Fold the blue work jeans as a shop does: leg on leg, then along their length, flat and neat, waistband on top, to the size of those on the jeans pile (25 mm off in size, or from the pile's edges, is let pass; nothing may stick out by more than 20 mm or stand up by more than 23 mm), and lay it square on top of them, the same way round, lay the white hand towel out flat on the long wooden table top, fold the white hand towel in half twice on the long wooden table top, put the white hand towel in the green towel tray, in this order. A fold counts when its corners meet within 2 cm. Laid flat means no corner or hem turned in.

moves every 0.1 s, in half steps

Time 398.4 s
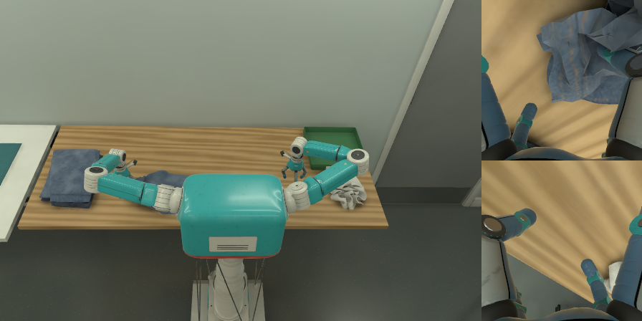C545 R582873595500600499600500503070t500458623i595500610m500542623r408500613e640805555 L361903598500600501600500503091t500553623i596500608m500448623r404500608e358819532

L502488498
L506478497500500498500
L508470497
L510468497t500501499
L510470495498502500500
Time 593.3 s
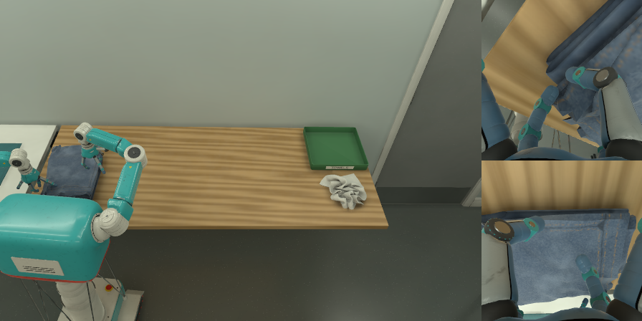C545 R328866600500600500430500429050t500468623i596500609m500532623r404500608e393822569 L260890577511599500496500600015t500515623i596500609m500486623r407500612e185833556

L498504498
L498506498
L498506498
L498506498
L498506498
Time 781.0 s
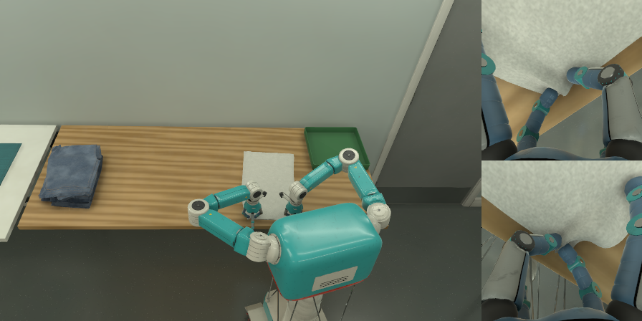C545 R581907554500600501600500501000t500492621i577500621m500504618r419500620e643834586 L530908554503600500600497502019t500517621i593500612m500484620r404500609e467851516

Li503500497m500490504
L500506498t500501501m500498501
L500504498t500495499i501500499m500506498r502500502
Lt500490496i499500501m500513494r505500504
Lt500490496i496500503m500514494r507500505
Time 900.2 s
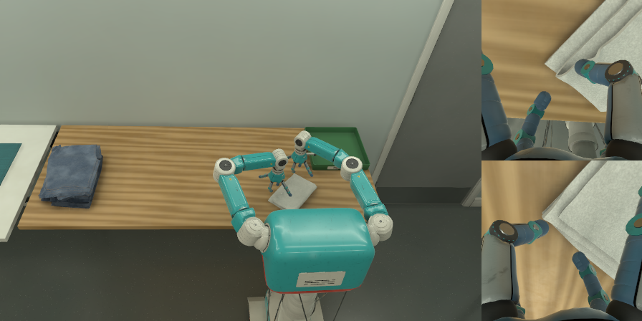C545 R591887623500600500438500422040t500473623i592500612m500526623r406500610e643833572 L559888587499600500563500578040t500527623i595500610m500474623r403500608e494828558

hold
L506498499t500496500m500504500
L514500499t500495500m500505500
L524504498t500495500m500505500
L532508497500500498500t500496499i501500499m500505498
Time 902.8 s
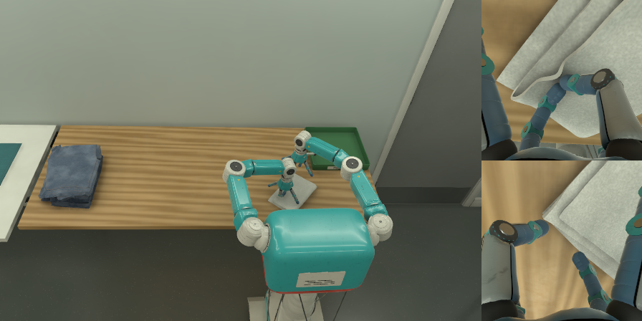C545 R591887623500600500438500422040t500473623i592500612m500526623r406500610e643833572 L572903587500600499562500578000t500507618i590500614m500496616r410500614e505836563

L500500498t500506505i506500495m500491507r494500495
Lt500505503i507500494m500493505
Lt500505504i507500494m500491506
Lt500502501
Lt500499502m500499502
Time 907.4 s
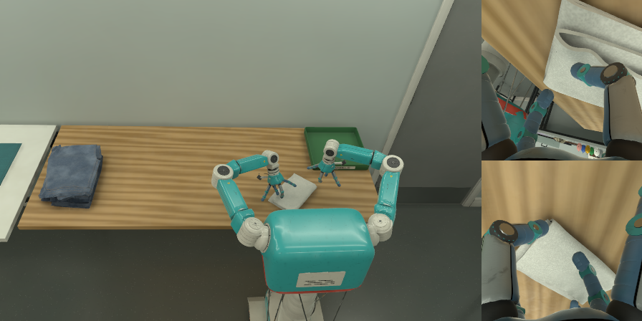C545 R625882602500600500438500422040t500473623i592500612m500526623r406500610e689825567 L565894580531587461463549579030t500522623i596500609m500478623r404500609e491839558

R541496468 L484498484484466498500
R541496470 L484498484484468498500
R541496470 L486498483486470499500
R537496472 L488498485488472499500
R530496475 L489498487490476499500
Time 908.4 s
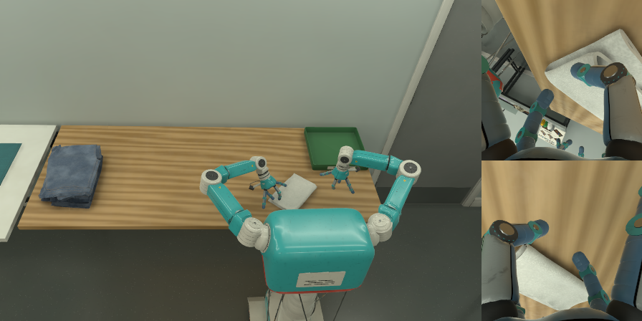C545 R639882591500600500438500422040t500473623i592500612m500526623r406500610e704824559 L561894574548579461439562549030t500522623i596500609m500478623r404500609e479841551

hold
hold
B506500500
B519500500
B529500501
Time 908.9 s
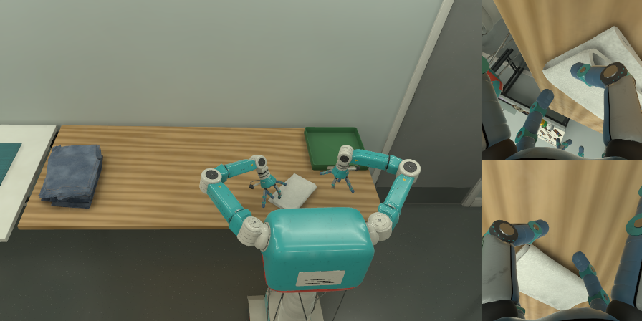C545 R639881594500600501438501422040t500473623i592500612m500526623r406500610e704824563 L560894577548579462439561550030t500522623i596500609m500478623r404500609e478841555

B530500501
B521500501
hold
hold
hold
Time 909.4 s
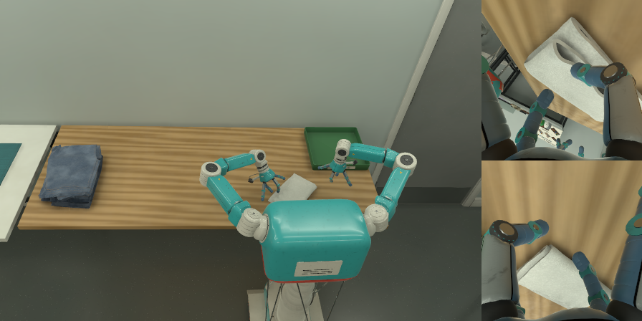C545 R638882603500600501438500422040t500473623i592500612m500526623r406500610e704824571 L560894586548579462439561550030t500522623i596500609m500478623r404500609e478841563

hold
hold
hold
L500500496
L500504496
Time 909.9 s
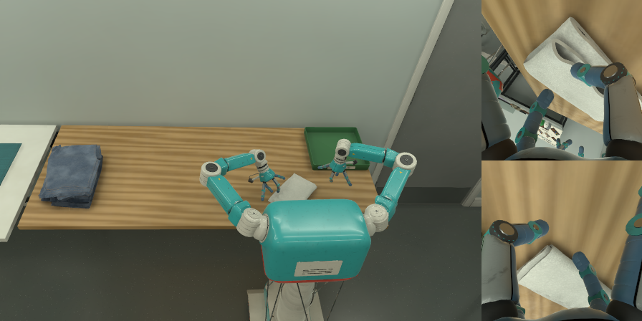C545 R638882604500600500438500422040t500473623i592500612m500526623r406500610e703824571 L560894587548579461439562549030t500522623i596500609m500478623r404500609e478841564

L501508492
L503510488
L505512485
L505514485
L505510485
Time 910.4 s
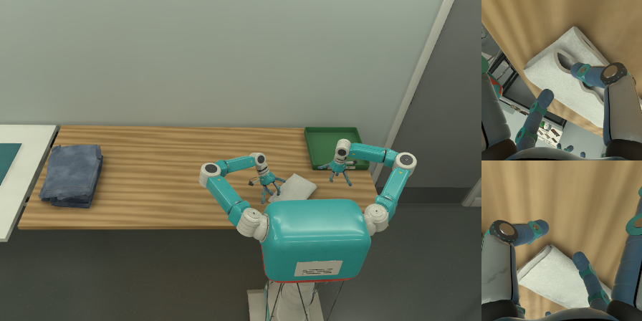C545 R638882604500600500438500422040t500473623i592500612m500526623r406500610e703824571 L560898584548579461439562549030t500522623i596500609m500478623r404500609e477842563

L506506483
L508502483
L510500485
L515500486
L517498486
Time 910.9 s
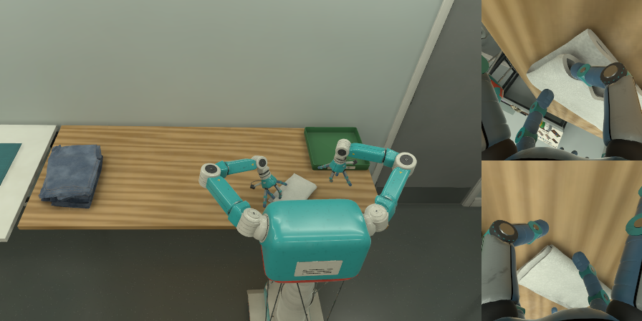C545 R638882604500600500438500422040t500473623i592500612m500526623r406500610e703824571 L563900580548579461439562549030t500522623i596500609m500478623r404500609e477843563

L517498488
L513498491
L509498493
L505496493
L504496496
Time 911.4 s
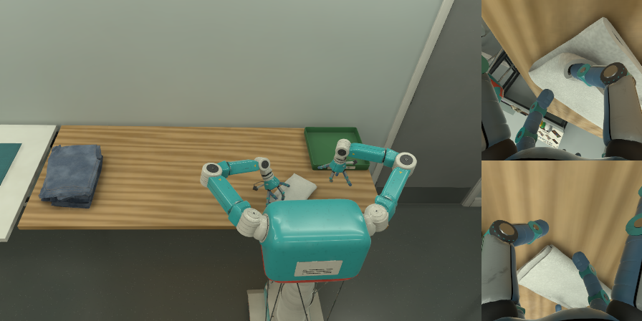C545 R638882604500600500438500422040t500473623i592500612m500526623r406500610e703824571 L566900578548579461439562549030t500522623i596500609m500478623r404500609e479843564

hold
hold
hold
L498500500t500498500m500504499
Lt500494498i498500502m500510496r502500502
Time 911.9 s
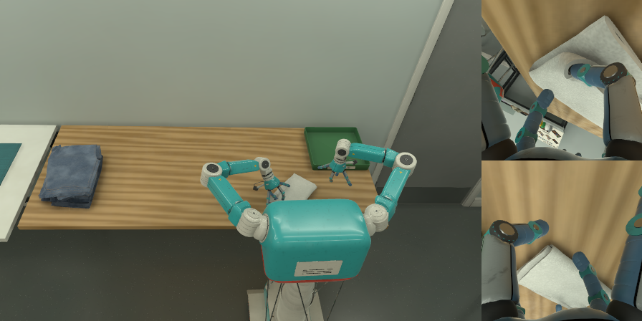C545 R638882604500600500438500422040t500473623i592500612m500526623r406500610e703824571 L566900578548579461439562549029t500521623i596500609m500479623r404500609e479843564

L496500500t500499500i500500499m500502500r499500500
L496500500t500495498i499500501m500507497r502500502
L496502500t500499501i501500499m500499502r499500499
L496502502t500497501m500502501
Lm500501502
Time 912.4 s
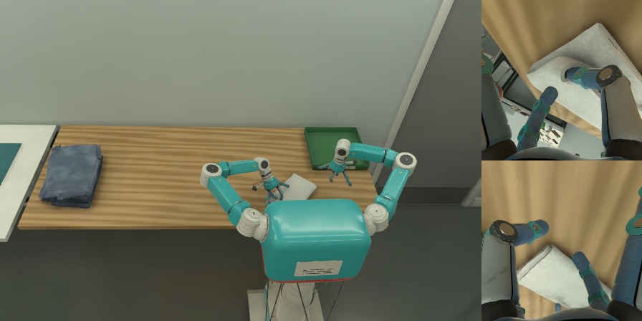C545 R638882604500600500438500422040t500473623i592500612m500526623r406500610e703824572 L565901579548579461439562549018t500516623i595500610m500484622r404500609e478843564

L498500500t500496501m500503501
L498500500t500495500m500504500
L496500500t500497499i501500499m500505498r501500501
Lt500491495i499500501m500513493r503500503
Lt500497499i501500499m500503499r500500501
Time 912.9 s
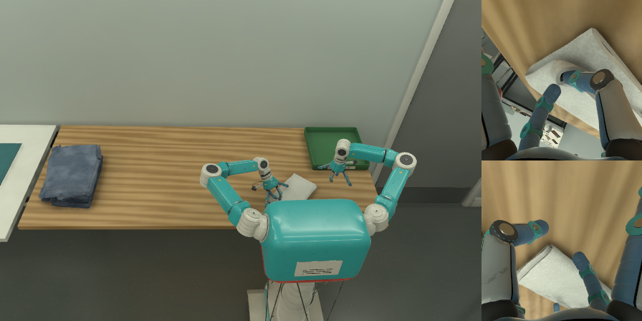C545 R638882604500600500438500422040t500473623i592500612m500526623r406500610e703824572 L564901580548579461439562549005t500510622i594500610m500491621r404500609e478844564

Lt500495498i499500500m500507497r503500503
Lt500499502i502500498m500500503r499500499
Lt500498501m500501502
Lt500497501m500502502
Lt500495500m500505500
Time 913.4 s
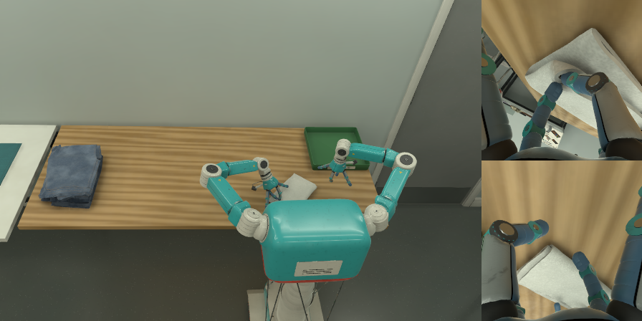C545 R638882604500600500438500422040t500473623i592500612m500526623r406500610e703824572 L564901580548579461439562549003t500509623i593500611m500492623r406500610e478844564

Lt500494499m500507501
Lt500493499m500508501
Lt500492499m500509499
Lt500494499m500510497
Lt500491494i501500499m500519491r500500499
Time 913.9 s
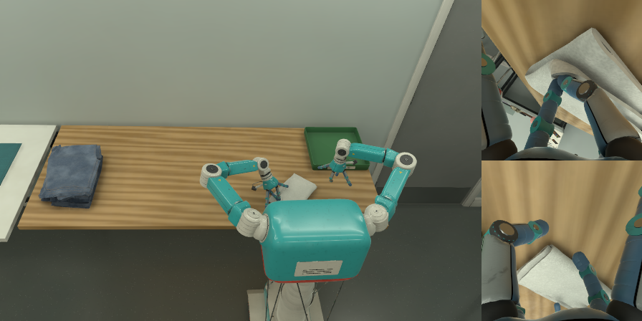C545 R638882604500600500438500422040t500473623i592500612m500526623r406500610e703824572 L564901580548579461439562549000t500503625i594500611m500494628r405500610e478844564

Lt500484488i498500501m500530482r502500502
Lt500481486i496500503m500535477r505500504
Li495500504r505500504
Li497500502r505500504
Li498500501r505500503
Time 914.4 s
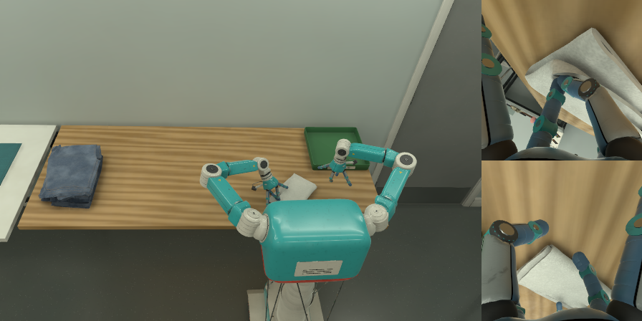C545 R638882604500600500438500422040t500473623i592500612m500526623r406500610e703824572 L564901580548579461439562549000t500503624i587500616m500497627r411500615e478844564

Li498500501
Li496500502r502500502
Li495500503r505500503
L502498498i495500503
L500498500i495500503
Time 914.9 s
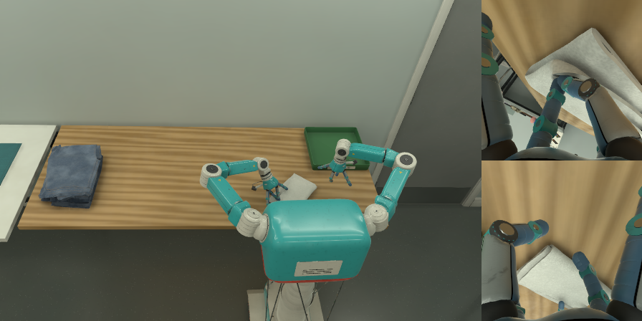C545 R638882604500600500438500422040t500473623i592500612m500526623r406500610e703824572 L564901580548579461439562549000t500503624i581500619m500497627r418500619e478844564

L498498500
L494498503i498500501r502500501
L491498507
L487496509m500532478
L483494512t500490492i505500497m500522486r496500498
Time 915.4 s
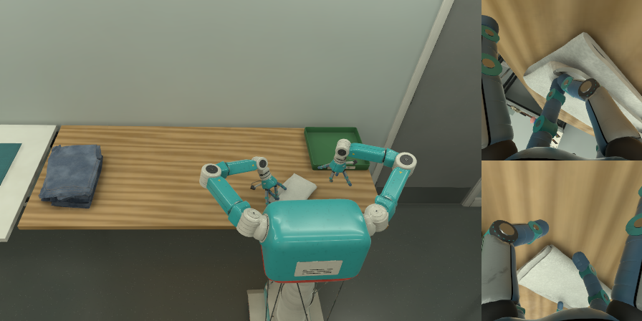C545 R638882604500600500438500422040t500473623i592500612m500526623r406500610e703824572 L562901581548579461439562549000t500503624i578500621m500497627r421500620e477844563

L481494512t500506497i513500492m500500495r490500494
L485494510t500516500i513500491m500482498r486500491
L489494509t500517501i510500493m500481497r490500493
L492494505504506500500i508500494m500483499
L494492501510514501500i506500495r497500497
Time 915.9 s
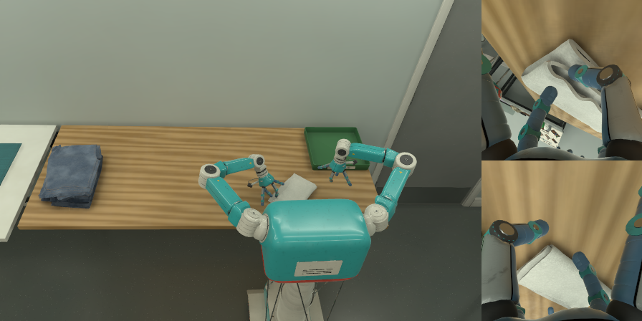C545 R638882604500600500438500422040t500473623i592500612m500526623r406500610e703824572 L559901584548579461440561551024t500520623i593500612m500482623r408500612e476844563

L498488498516520502500r496500496
L500486498520524502500
L502484496520528502500i503500498
L500482496520528500500
L502482496520526500500i502500498
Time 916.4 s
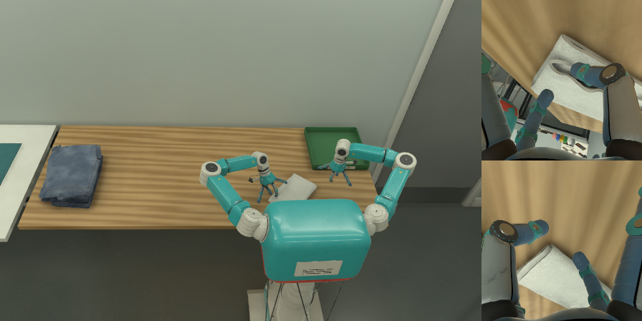C545 R638882604500600500438500422040t500473623i592500612m500526623r406500610e703824572 L558897584539586466453550573030t500522624i596500609m500478623r404500608e478840563

L500484496522526502500
L500484496522528502500
L500486496520528502500
L502490496518528502500
L502494496518530502500
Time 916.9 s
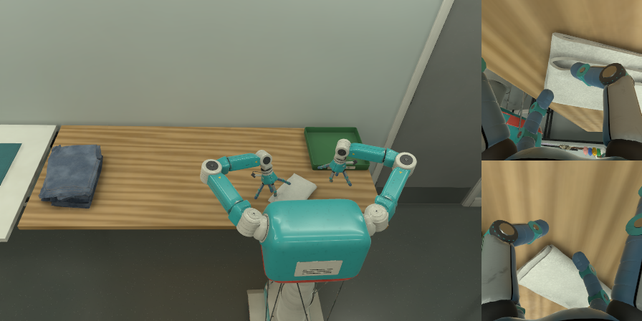C545 R638882604500600500438500422040t500473623i592500612m500526623r406500610e703824572 L558895584530592474474534591030t500522624i596500608m500478623r404500608e479836564

L504496496515532505500
L503496494513534507500
L504496496513536507500
L503496494513536507500
L505498491511536507500
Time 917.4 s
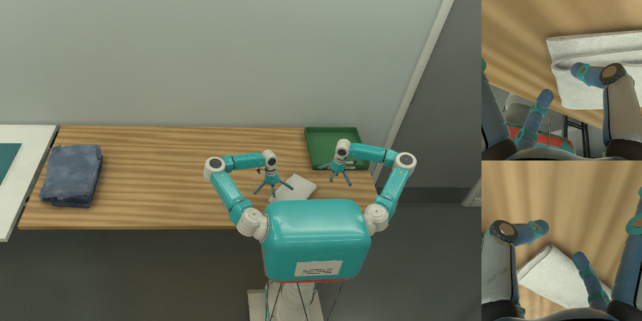C545 R638882604500600500438500422040t500473623i592500612m500526623r406500610e703824572 L558894583518596479504521598030t500522624i596500608m500478623r404500608e483835566

L505498489511536507500
L507498491513536507500
L507496489513536507500
L507496489511536507500
L507498489511536507500
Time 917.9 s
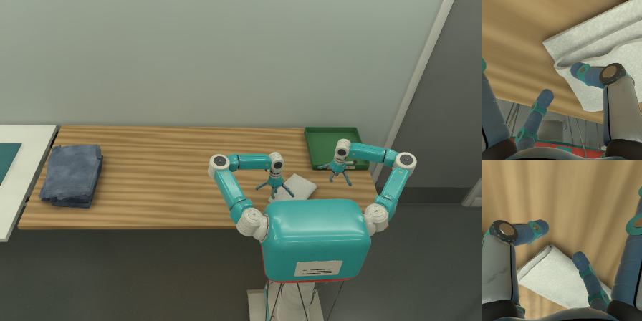C545 R638882604500600500438500422040t500473623i592500612m500526623r406500610e703824572 L560895581506599486536512593030t500522624i596500608m500478623r404500608e488833569

L507498489511534507500
L509496489511532507500
L507496489511526505500
L505498491508522503500
L503498494504516502500
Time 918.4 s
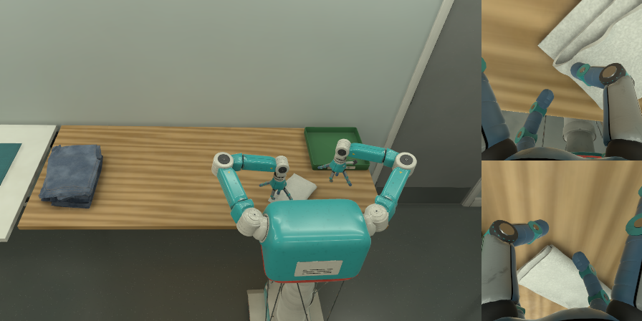C545 R638882604500600500438500422040t500473623i592500612m500526623r406500610e703824572 L561894579498600494557506582030t500522624i596500608m500478623r404500608e492831570

L504498496502510502500e506490501
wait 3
L500496498
hold
L500496498
hold
hold
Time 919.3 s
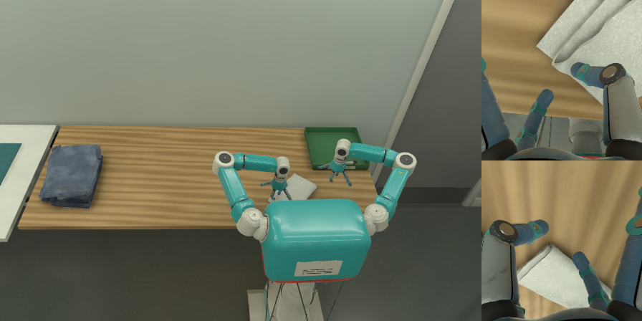C545 R638882604500600500438500422040t500473623i592500612m500526623r406500610e703824572 L562894578497600496562505578030t500522624i596500608m500478623r404500608e493830571

R492498499 Lt500502500m500498500
R482498500
R468498503500500498500 L500496498500500498500
R458498504498500496500 L500498498
R446500508 L500498498498500498500
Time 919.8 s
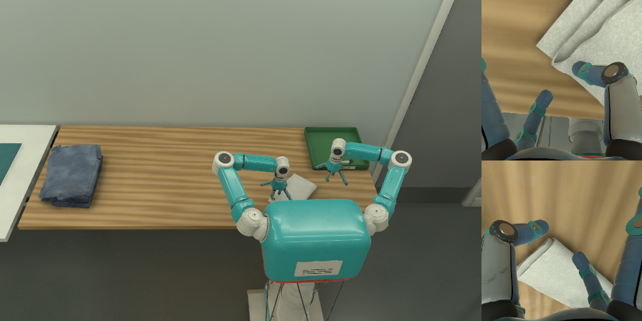C545 R632882604501600499438500422040t500473623i592500612m500526623r406500610e698824575 L562894578498600495562505578034t500524624i596500608m500476623r404500608e492830570

R439502510498500498500 L500500498498500496500
R439504510498502496500 L502500498498500496500
R441504510 L502500498498500496500
R445504512500500496500 L502498498498500496500
R447508514498500496500 L502500498498500496500
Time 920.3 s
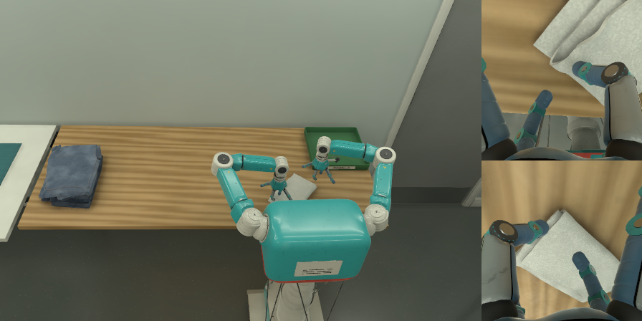C545 R616884608504600497437500422040t500473623i592500612m500526623r406500610e681826582 L562895578501600493563505578034t500524624i596500608m500476623r404500608e491831570

R449510515 L502500498498500496500
R453510515498500498500 L502500498
R455510515498500496500 L504502498498500498500
R457512517 L504502498498500496500
R460512518500500498500 L502502498498500496500
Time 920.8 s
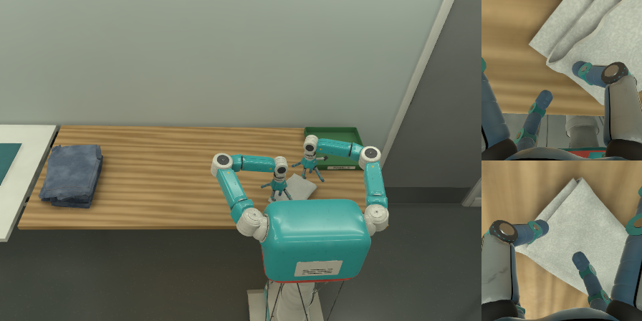C545 R603887612507600494437500422040t500473623i592500612m500526623r406500610e666829586 L563896578504599490563505578034t500524624i596500608m500476623r404500608e490833570

R464514518500500498500 L504502496
R467522515500500498500 L504504496
R472530517 L506506495
R478530516 L506506497
R485526512 L506504497
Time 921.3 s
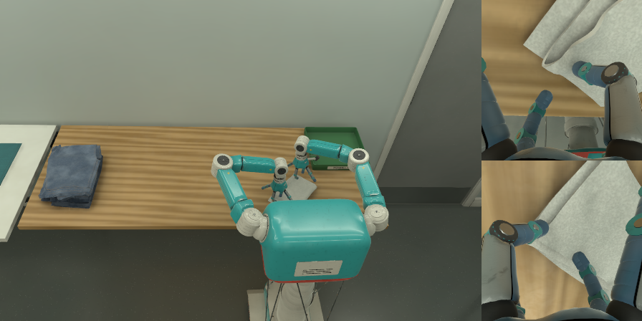C545 R595894618508599493437500422040t500473623i592500612m500526623r406500610e654834586 L564898577504599490563505578034t500524624i596500608m500476623r404500608e491834570

R491520507
R492510505 L502500496
R496504502
hold
hold
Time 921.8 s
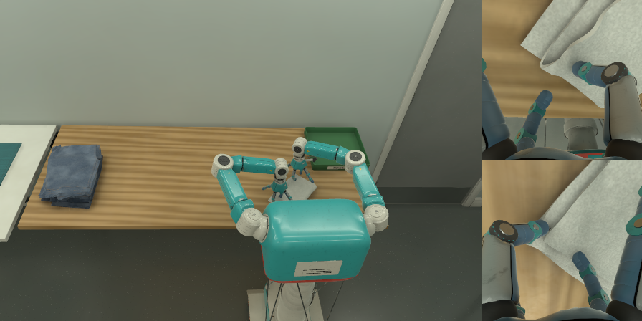C545 R593898619508599493437500422040t500473623i592500612m500526623r406500610e652837586 L564899577504599490563505578034t500524624i596500608m500476623r404500608e491834571

R500496498
hold
hold
R500500498 L500500498
R500504498 L500504498
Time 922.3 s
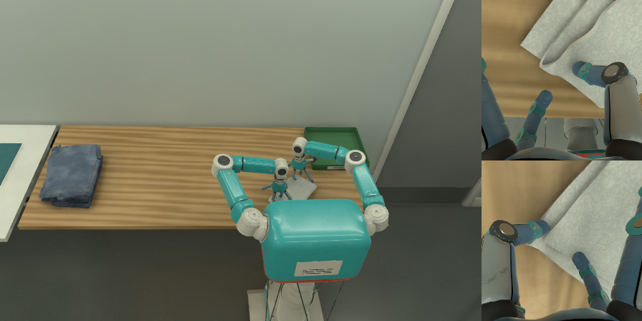C545 R593898619508599493437500422040t500473623i592500612m500526623r406500610e652837586 L564899577504599490563505578034t500524624i596500608m500476623r404500608e491835571

R500508498 L500508498
R502508498 L502508500
R502506498 L500506500
R500506498 L500506498
R500506498 L500508498
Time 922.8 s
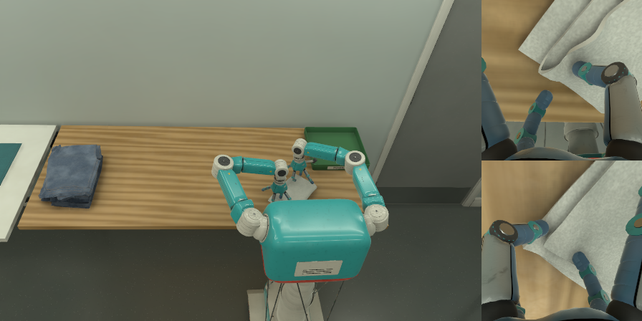C545 R593901619508599493437500422040t500473623i592500612m500526623r406500610e652838586 L564901577504599490563505578034t500524624i596500608m500476623r404500608e492836571

R500506498 L500508498
hold
hold
hold
R500498498
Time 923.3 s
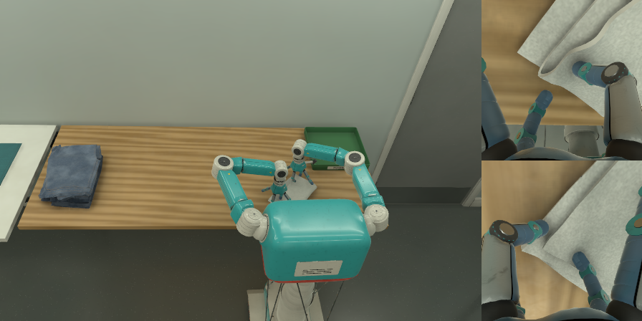C545 R593902619508599493437500422040t500473623i592500612m500526623r406500610e651839586 L564903577504599490563505578034t500524624i596500608m500476623r404500608e492837571

R500500498
hold
R500500498
R500502498
hold
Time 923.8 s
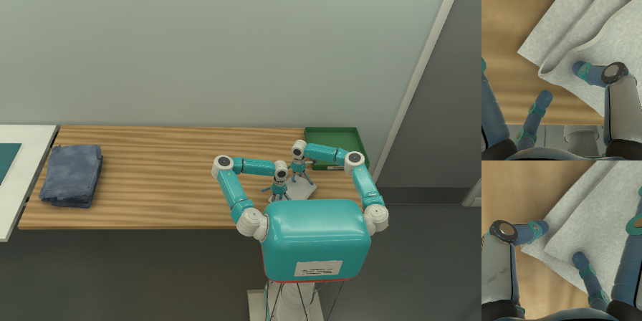C545 R593902619508599493437500422040t500473623i592500612m500526623r406500610e651839586 L564902577504599490563505578034t500524624i596500608m500476623r404500608e492837571

R500500500m500501500
R500500500
R500502498
R502502498
R502502498
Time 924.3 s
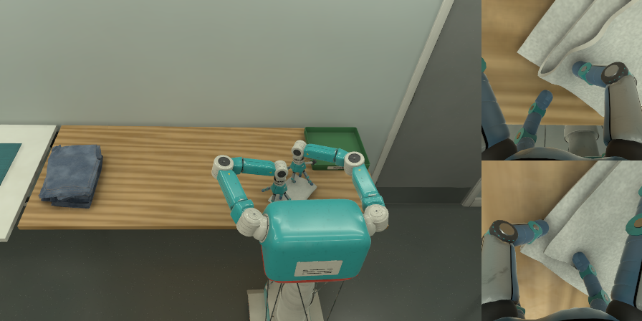C545 R593903619508599493437500422040t500473623i592500612m500526623r406500610e651840586 L564902577504599490563505578034t500524624i596500608m500476623r404500608e492837571

R500496498
hold
Rm500501501
hold
R500498500
